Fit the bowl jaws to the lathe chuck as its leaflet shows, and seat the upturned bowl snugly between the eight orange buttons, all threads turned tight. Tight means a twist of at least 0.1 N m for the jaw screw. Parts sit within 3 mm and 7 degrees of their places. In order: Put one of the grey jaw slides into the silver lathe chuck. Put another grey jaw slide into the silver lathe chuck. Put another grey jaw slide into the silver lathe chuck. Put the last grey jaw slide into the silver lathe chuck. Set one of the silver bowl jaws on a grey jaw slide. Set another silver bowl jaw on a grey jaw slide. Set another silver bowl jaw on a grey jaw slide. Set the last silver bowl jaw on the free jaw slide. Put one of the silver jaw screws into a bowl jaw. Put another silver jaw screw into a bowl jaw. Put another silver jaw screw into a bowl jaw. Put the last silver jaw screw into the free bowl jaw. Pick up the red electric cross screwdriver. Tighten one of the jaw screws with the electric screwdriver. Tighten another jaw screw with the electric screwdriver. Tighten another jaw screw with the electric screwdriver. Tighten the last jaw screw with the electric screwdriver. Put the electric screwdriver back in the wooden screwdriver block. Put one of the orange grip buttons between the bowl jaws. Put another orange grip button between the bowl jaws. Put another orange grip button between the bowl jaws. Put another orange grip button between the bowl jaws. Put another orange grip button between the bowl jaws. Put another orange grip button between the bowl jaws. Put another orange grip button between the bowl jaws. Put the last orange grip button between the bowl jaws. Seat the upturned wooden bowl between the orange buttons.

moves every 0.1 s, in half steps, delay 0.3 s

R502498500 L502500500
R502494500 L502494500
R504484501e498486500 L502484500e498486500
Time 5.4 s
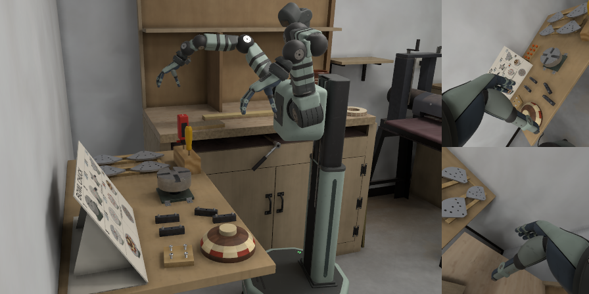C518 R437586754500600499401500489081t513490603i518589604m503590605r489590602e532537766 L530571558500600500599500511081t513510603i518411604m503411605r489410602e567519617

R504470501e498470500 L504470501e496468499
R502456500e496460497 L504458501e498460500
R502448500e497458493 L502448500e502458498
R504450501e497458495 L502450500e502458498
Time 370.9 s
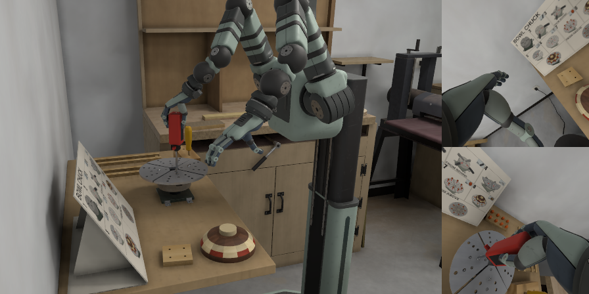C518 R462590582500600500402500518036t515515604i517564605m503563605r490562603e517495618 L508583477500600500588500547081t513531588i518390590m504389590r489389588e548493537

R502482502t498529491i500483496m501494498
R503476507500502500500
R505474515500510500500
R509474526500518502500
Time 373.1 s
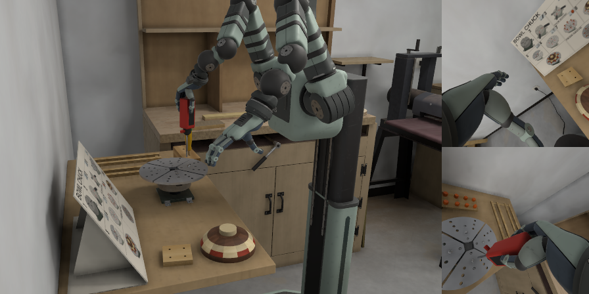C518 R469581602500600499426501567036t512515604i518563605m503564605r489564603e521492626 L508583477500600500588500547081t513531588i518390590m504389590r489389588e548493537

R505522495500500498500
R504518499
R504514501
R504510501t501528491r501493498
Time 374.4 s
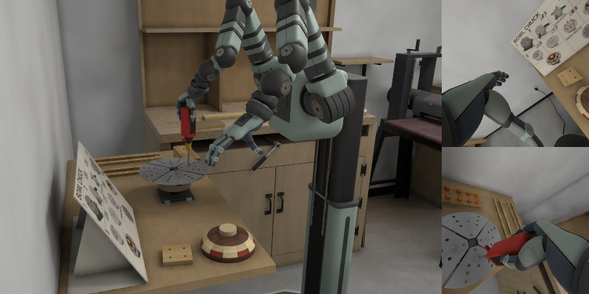C518 R470589601501600499426501568036t512514604i518563605m504564604r490564603e516494622 L508583477500600500588500547081t513531588i518390590m504389590r489389588e547493537

R502504500500502498500
R504504501
Rt502529492r500495499
R505504503500500500500
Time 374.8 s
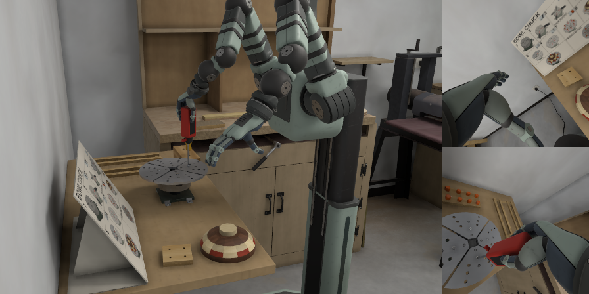C518 R470589601501600499426501568036t512514604i518563605m504564604r490564602e516494622 L508583477500600500588500547081t513531588i518390590m504389590r489389588e547493537

R507504506
R505504507
R501504506500502500500
hold
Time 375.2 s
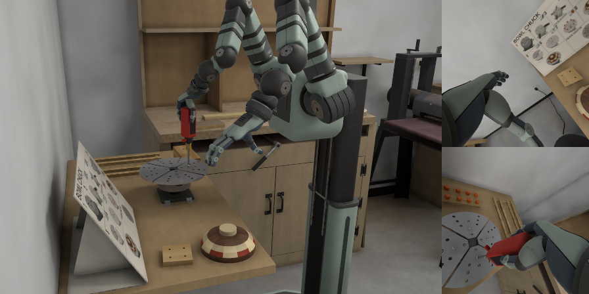C518 R471589601501600500427501568036t512514604i518563605m504564604r490564602e516494622 L508583477500600500588500547081t513531588i518390590m504389590r489389588e547493537

R499504504
R497504504
R500504502
R502504500500502500500
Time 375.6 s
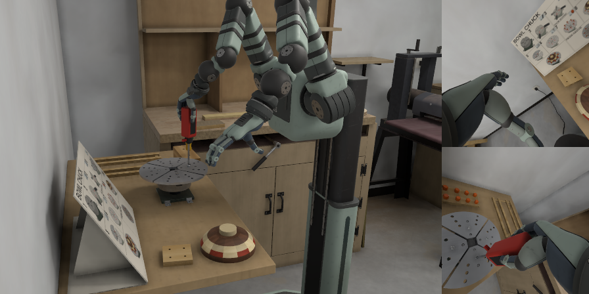C518 R471589601501600500427500569036t512514604i518563605m504564604r490564602e516495622 L508583477500600500588500547081t513531588i518390590m504389590r489389588e547493537

hold
R504504503
R504504503500502498500
R504504503
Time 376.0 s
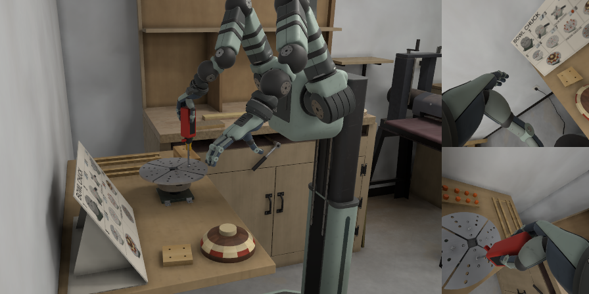C518 R470590601501600500428501569036t512514604i518563605m504564604r490564602e516495621 L508583477500600500588500547081t513531588i518390590m504389590r489389588e547493537

hold
hold
hold
Rt503529492m500494499
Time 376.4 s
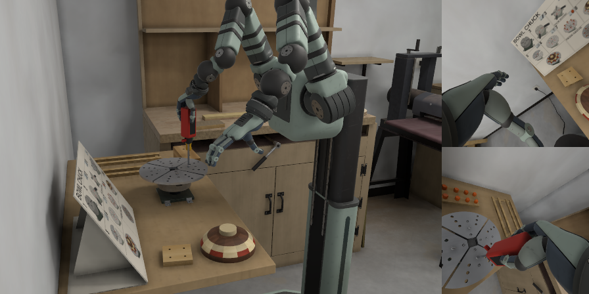C518 R470590601501600500428501570036t512514604i518563605m504564604r490564602e516495621 L508583477500600500588500547081t513531588i518390590m504389590r489389588e547493537

hold
hold
hold
R504506503
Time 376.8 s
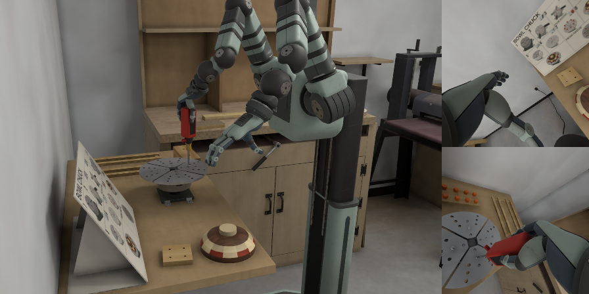C518 R470590601501600500428501570036t512514604i518563605m504564604r490564602e516495621 L508583477500600500588500547081t513531588i518390590m504389590r489389588e548493537

hold
R504504503500502500500
R501504504
hold
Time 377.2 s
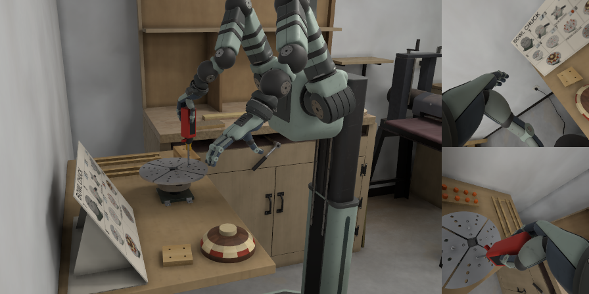C518 R470590601501600500428501570036t513514604i518563605m504564604r490563602e516495621 L508583477500600500588500547081t513531588i518390590m504389590r489389588e548493537

hold
hold
R504506503498502500500
hold
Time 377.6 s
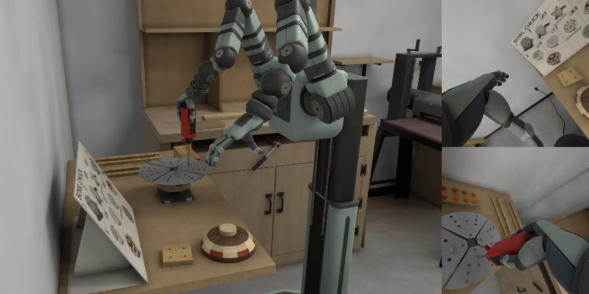C518 R470590601501600500429501570036t513514604i518563605m504564604r490563602e516495621 L508583477500600500588500547081t513531588i518390590m504389590r489389588e547493537

R502504502
hold
R502504502500502498500
R504504503
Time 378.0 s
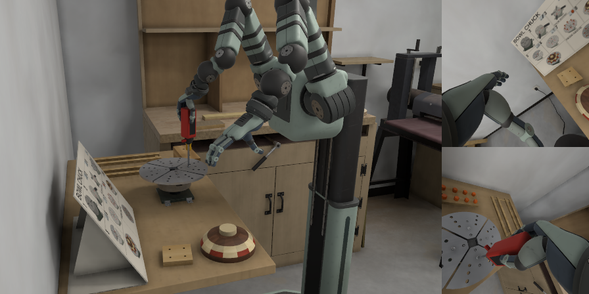C518 R470590601501600499430501571036t513514604i518563605m504564604r490563602e516495621 L508583477500600500588500547081t513531588i518390590m504389590r489389588e547493537

hold
hold
R502504502500502500500
hold
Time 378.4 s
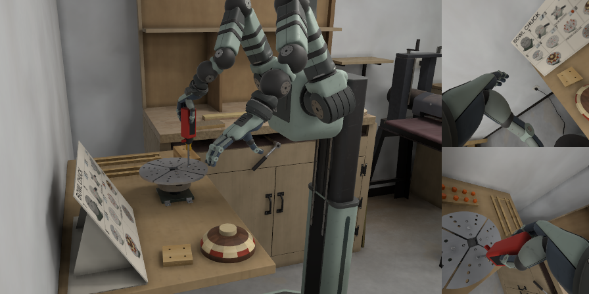C518 R470590601501600499430501572036t513514604i518563605m504564604r490563602e516495621 L508583477500600500588500547081t513531588i518390590m504389590r489389588e547493537

hold
hold
R503504505
hold
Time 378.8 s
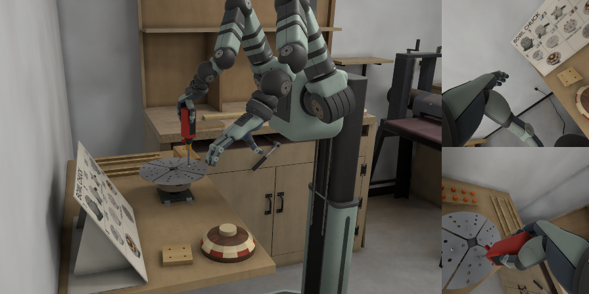C518 R470590601501600500431501572036t513514604i518563605m504564604r490563602e516495620 L508583477500600500588500547081t513531588i518390590m504389590r489389588e548493537

hold
R502504502
hold
hold
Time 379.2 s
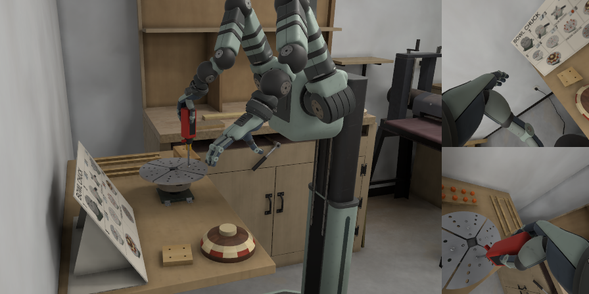C518 R470590601501600500431501572036t513514604i518563605m504564604r490563602e516495620 L508583477500600500588500547081t513531588i518390590m504389590r489389588e548493537

Rt501529491i499484496
R504506503500502500500
hold
R502504502
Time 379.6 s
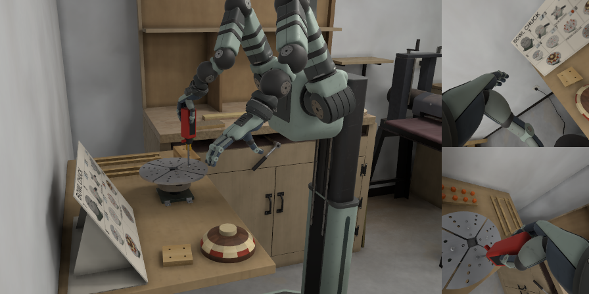C518 R470590601501600500431501572036t513514604i518563605m504564604r490563602e516495620 L508583477500600500588500547081t513531588i518390590m504389590r489389588e548493537

hold
hold
R503504505500502500500
hold
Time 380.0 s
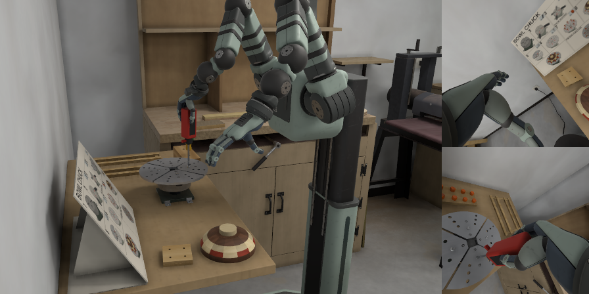C518 R470590601501600500431501573036t513515604i517563605m503564604r490563602e515495620 L508583477500600500588500547081t513531588i518390590m504389590r489389588e548493537

R504504503
hold
R502504502500502498500
hold
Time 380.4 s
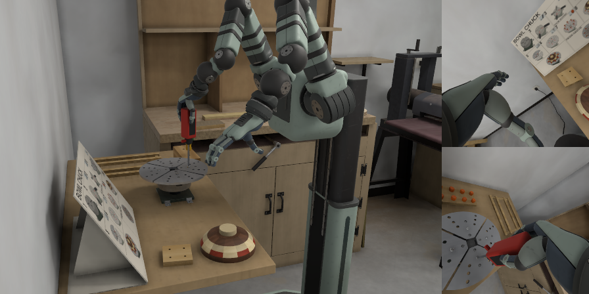C518 R470590601500600500432501573036t513515604i517563605m503564605r490563602e515495620 L508583477500600500588500547081t513531588i518390590m504389590r489389588e547493537

R502506502
Rt500529491r501494499
hold
R503504505500502500500
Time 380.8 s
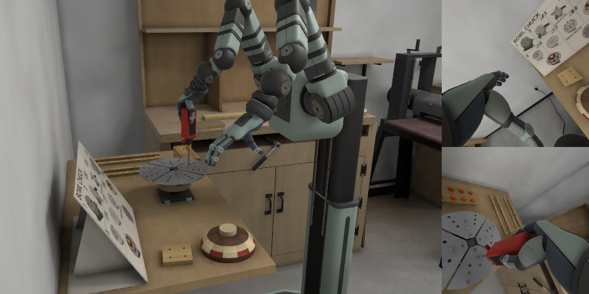C518 R470590601501600500433501574036t513515604i517563605m503564605r490563602e515496620 L508583477500600500588500547081t513531588i518390590m504389590r489389588e548493537

hold
hold
hold
R502506502
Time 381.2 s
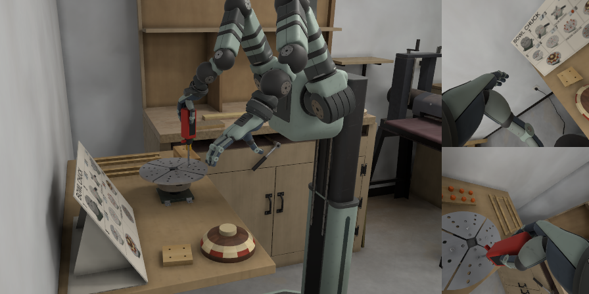C518 R470590601501600500433501574036t513515604i517563605m503564605r490563602e515496619 L508583477500600500588500547081t513531588i518390590m504389590r489389588e548493537

R502506502500502500500
R504504503
hold
hold
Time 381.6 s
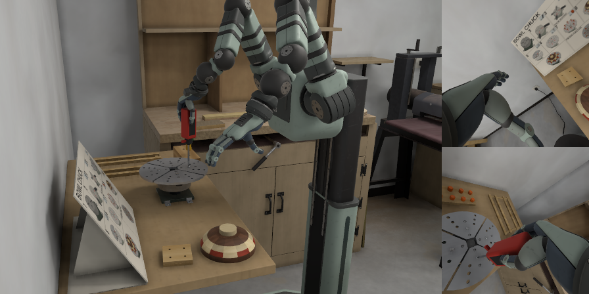C518 R470591601501600500433500574036t512515604i517563605m503564605r490564602e515496619 L508583477500600500588500547081t513531588i518390590m504389590r489389588e548493537

hold
R502504502498502500500
hold
R503504505500502498500
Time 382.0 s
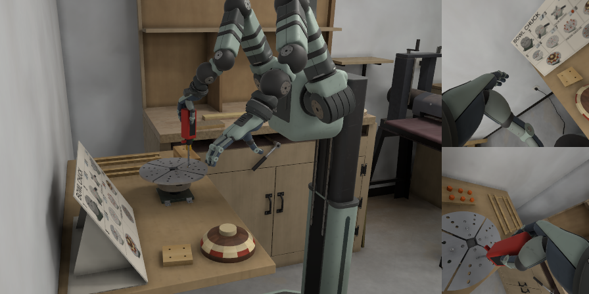C518 R470591601501600500434500575036t512515604i517563605m503564605r490564602e515496619 L508583477500600500588500547081t513531588i518390590m504389590r489389588e548493537

Rt503529492r500494498
R502506502500502500500
hold
R502498502500500500500t508529492i500486497m500493498r500494499
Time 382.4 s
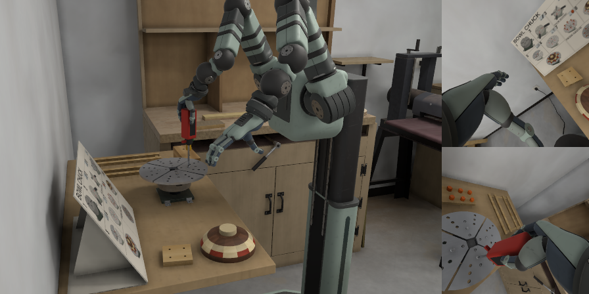C518 R471591601501600500434501575036t510514604i517563605m504564605r490565602e515496619 L508583477500600500588500547081t513531588i518390590m504389590r489389588e548493537

hold
Rt513530492i499489498r499494499
Rt515531492
Rt518531491r498493499
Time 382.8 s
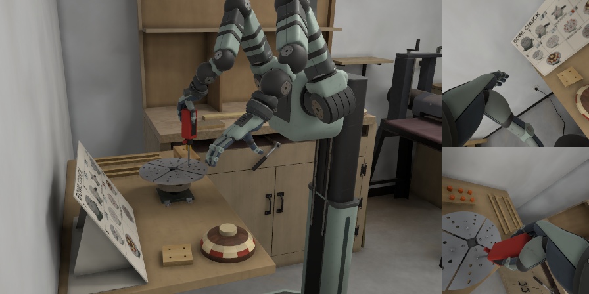C518 R470591600501600500434501575036t505514604i518561605m504564605r491567602e515496619 L508583476500600500588500547081t513531588i518390590m504389590r489389588e548493537

hold
hold
Rt513530491i499486497r499494499
hold
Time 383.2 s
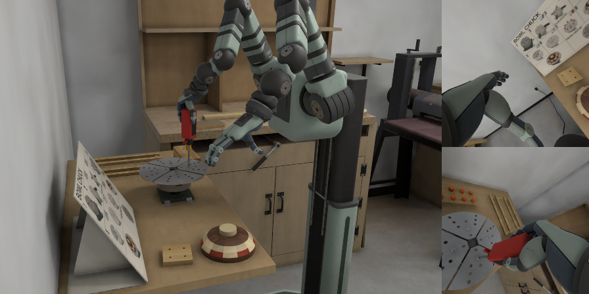C518 R470591601501600500433501574036t507514604i518561605m504564604r490567602e515496619 L508583476500600500588500547081t513531588i518390590m504389590r489389588e548493537

Rt506529491i499483496r500495499
R502498502500494500500
R502496502500482500500
R504496503500476500500t503528492
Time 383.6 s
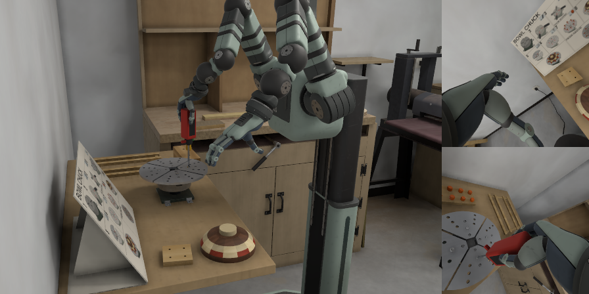C518 R470591601501600500434501575036t516515604i518564606m504564604r489564602e515496619 L508583477500600500588500547081t513531588i518390590m504389590r489389588e548493537

R504494503500476500500t501528492r500497500
R502494500500476500500t498528492i500482496r500497500
R502494500500476500500
R502496500498476500500
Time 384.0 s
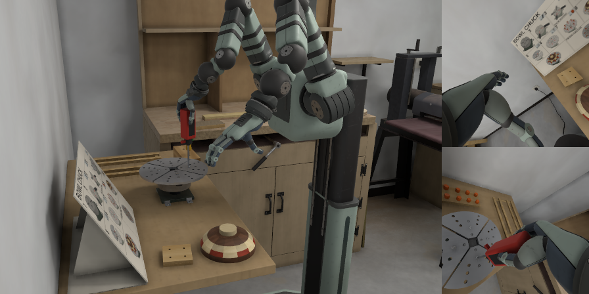C518 R470591601501600500425500567036t519515604i517564606m503563604r489562601e516495621 L508583477500600500588500547081t513531588i518390590m504389590r489389588e548493537

R502496500498474500500t497528492r500496499
R504496503500474500500
R504498503500476500500
R502498500500484500500
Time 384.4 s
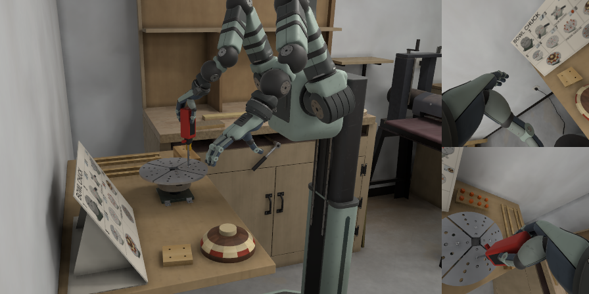C518 R470590601501600500414501551036t518515605i517564606m503563604r489562602e517493626 L508583477500600500588500547081t513531588i518390590m504389590r489389588e548493537

R502496500
Rt498529491r501496499
hold
hold
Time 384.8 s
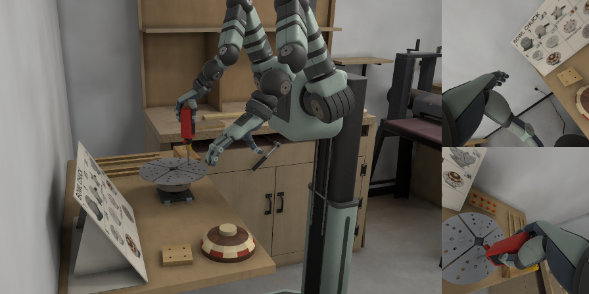C518 R471590601501600500407501536036t516515605i517564606m503563604r489562602e518492631 L508583477500600500588500547081t513531588i518390590m504389590r489389588e548493537

R502478500t498528491e496500518
R502460500e496500532
R500454500e495500534
R498456500e494502527
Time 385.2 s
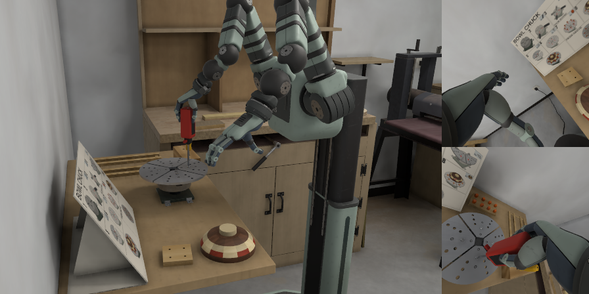C518 R471590601501600500407501536036t515515605i517564606m503564604r489563602e518492631 L508583477500600500588500547081t513531588i518390590m504389590r489389588e548493537

R500472500e497502516
hold
hold
Rt498528491i501483496r500496499
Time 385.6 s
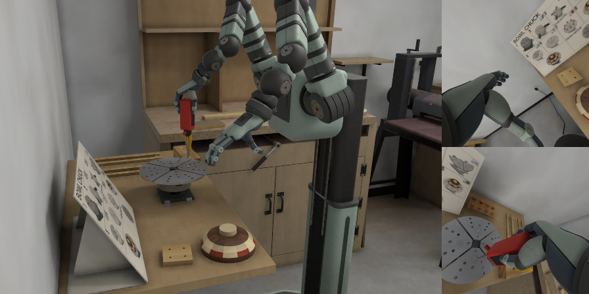C518 R470580600501600500407501536036t513515605i517564606m503564604r489563602e517492638 L508583477500600500588500547081t513531588i518390590m504389590r489389588e548493537

hold
R502498500
hold
hold
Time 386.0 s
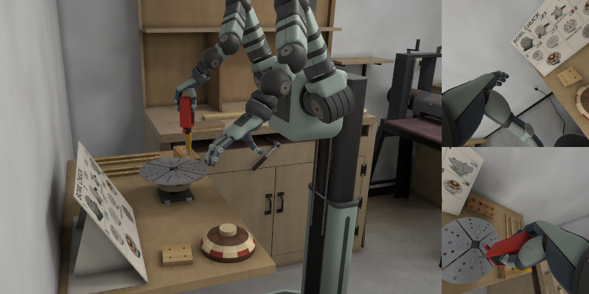C518 R470580600501600500407501536036t513515605i517564606m503564604r489563602e517492638 L508583477500600500588500547081t513531588i518390590m504389590r489389588e548493537

Rt502529492i499484496 B500500499
B500501489
B499502473
B499503456
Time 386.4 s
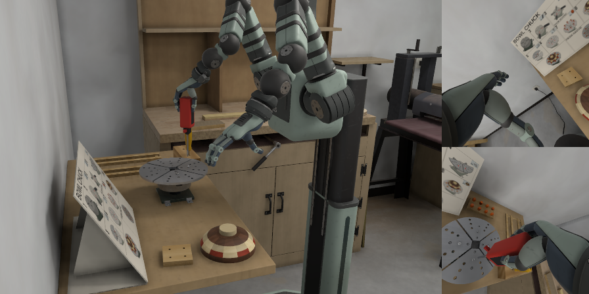C518 R470580600501600500407501536036t510515604i518563606m503564604r489565602e517492638 L508583477500600500588500547081t513531588i518390590m504389590r489389588e548493537

R504498503 B498504445
B498505442
B499504447
Rt503529491 B499503458
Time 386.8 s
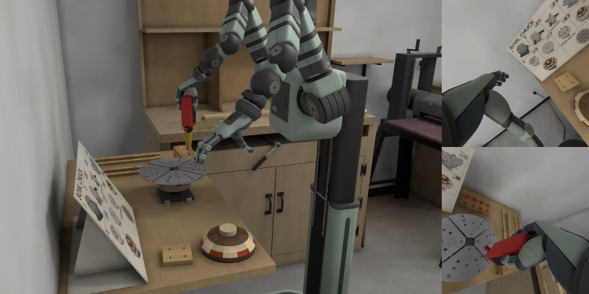C518 R471580608501600500410501543036t511515604i517563605m503564604r489565602e521492642 L500583482500600500592500540081t513531588i518390590m504389590r489389588e544493539

B499502476
hold
hold
hold
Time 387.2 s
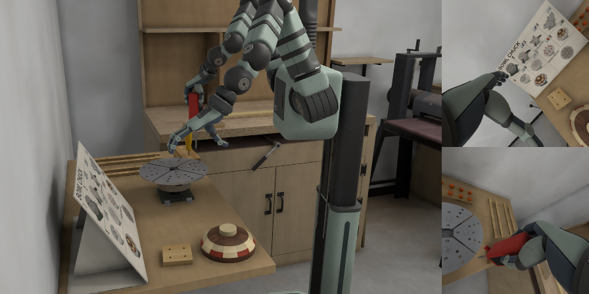C518 R477580624501600500418501557036t511515604i517563605m503564604r489565602e531492650 L484583495500600500597500525081t513531588i518390590m504389590r489389588e537493544

hold
hold
R494498507500502500500
R483498511500504500500
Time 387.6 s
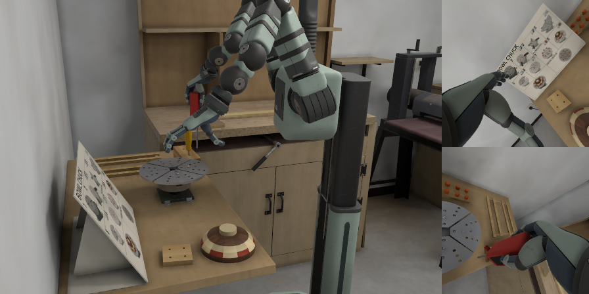C518 R477580625501600500419501558036t512515604i517563605m503564604r489564602e532493650 L483583496500600500597500523081t513531588i518390590m504389590r489389588e537493545

R469498520500508500500
R455498530502512500500
R444498544502516500500
R439498557502520500500
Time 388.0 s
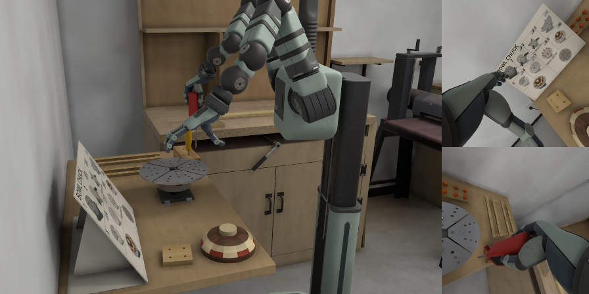C518 R475581626501600500419501559036t512515604i517563605m503564604r489564602e531493650 L483583496500600500597500523081t513531588i518390590m504389590r489389588e537493545

R445498568502520500500
R452498576502520500500
R465498581502522502500
R476500585502522502500t503529491
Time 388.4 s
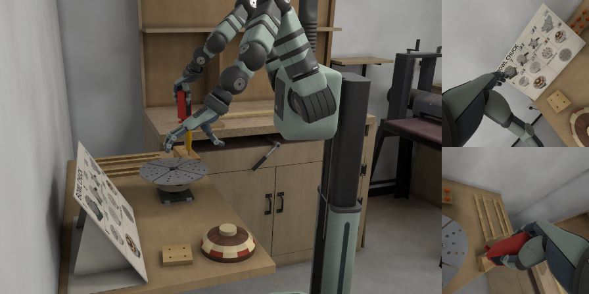C518 R463581635502600501427501569036t512515604i517563605m503564604r489564602e525496651 L483583496500600500597500523081t513531588i518390590m504389590r489389588e537493545

R488500587502522500500
R500502588502522500500
R513508584502520500500
R521516578502520500500e497516542
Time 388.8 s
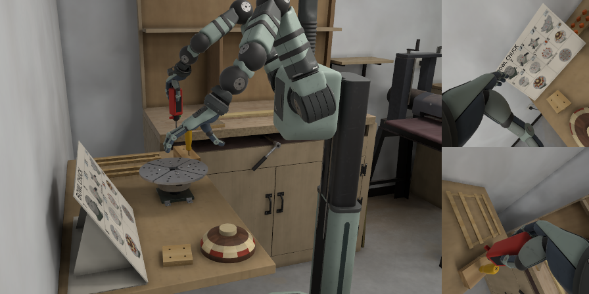C518 R454581653502600501439500579036t512515604i517563605m503564604r489564602e521500655 L483583496500600500597500523081t513531588i518390590m504389590r489389588e537493545

R524522562502516500500e496518538
R523528546500512500500e495514525
R519524528500508500500
R511518515502504500500
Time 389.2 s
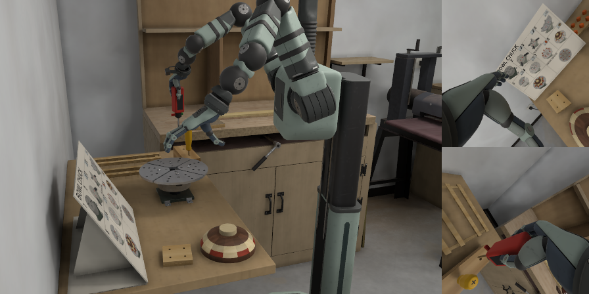C518 R455584672502600502453499588036t513515604i517563605m503564604r489564602e521502664 L483583496500600500597500523081t513531588i518390590m504389590r489389588e537493545

R507512504
R504504499
hold
R502498498
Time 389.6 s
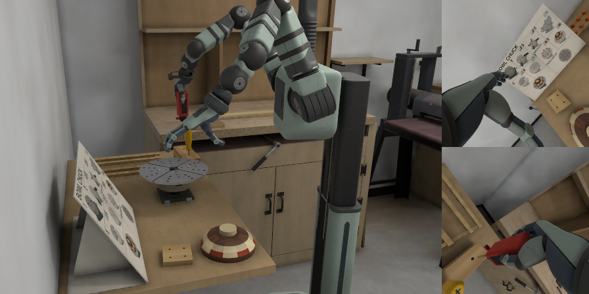C518 R459591680503600503459499591036t513515604i517563605m503564604r489564602e520505669 L483583496500600500597500523081t513531588i518390590m504389590r489389588e537493545

hold
hold
hold
hold
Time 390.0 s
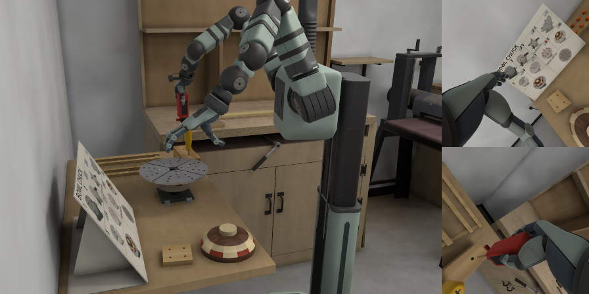C518 R459592680503600503459499591036t513515604i517563605m503564604r489564602e519505669 L483583496500600500597500523081t513531588i518390590m504389590r489389588e537493545

hold
hold
Rt501529492r501496500
R505494497
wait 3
R502502498498502500500
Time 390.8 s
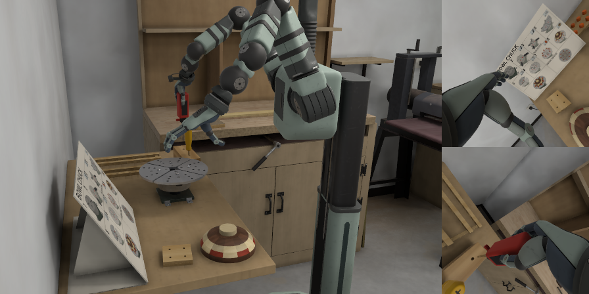C518 R459591680502600503459499591036t513515605i517563605m503564604r490564602e520505669 L483583496500600500597500523081t513531588i518390590m504389590r489389588e537493545

R502510500498506500500
R502518500498508500500
R500520500498508500500
R500518498498508500500
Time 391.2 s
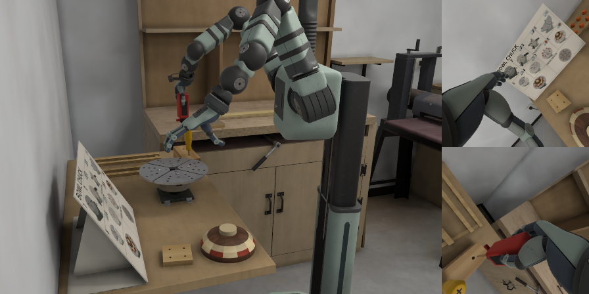C518 R459592680503600502460500592036t513515605i517563605m503564604r490564602e519505669 L483583496500600500597500523081t513531588i518390590m504389590r489389588e537493545

R502512498500506500500
hold
hold
R504496499
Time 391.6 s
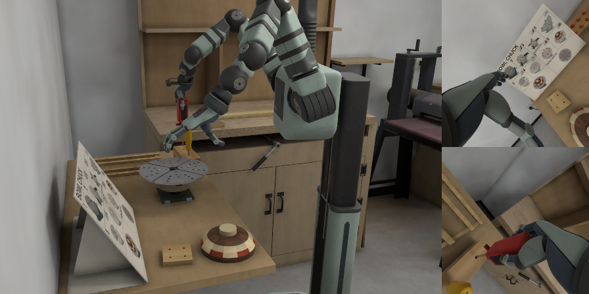C518 R459597680503600500466501594036t513515605i517563605m503564604r490564602e516508668 L483583496500600500597500523081t513531588i518390590m504389590r489389588e537493545

hold
hold
R502500498t500529491r500495499
R502504498
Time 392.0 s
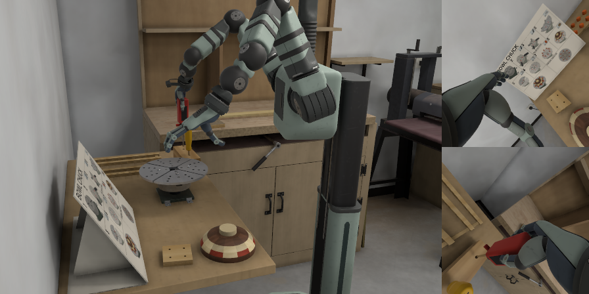C518 R459598680503600500466501594036t513515605i517563605m503564604r490564602e515508668 L483583496500600500597500523081t513531588i518390590m504389590r489389588e537493545

R502506498
R504506501
R504506501
R504506499
R502504498
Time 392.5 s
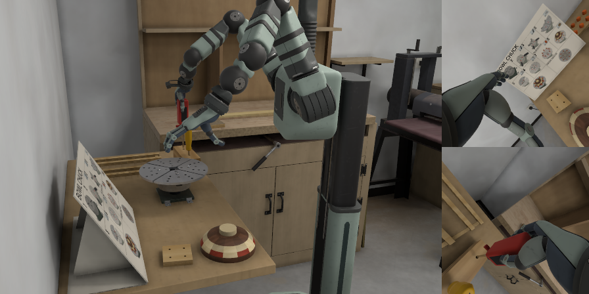C518 R458599680503600500466501594036t512515605i517563605m503564604r490564602e515509668 L483583496500600500597500523081t513531588i518390590m504389590r489389588e537493545

R502504498
hold
hold
hold
